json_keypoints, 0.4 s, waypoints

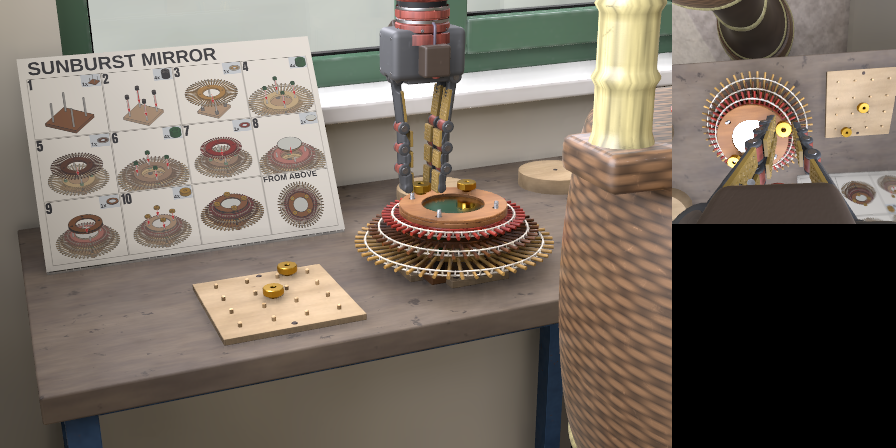R 413 199 140, 0 1 -100, -7 100 1, 23. Camera -647 569 474, 92 -23 -33, -25 -97 -3
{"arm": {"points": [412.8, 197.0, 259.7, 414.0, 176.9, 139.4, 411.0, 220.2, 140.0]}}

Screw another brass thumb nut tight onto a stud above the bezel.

{"arm": {"points": [410.6, 176.4, 241.5, 412.8, 158.2, 121.5, 408.6, 195.0, 121.6]}}
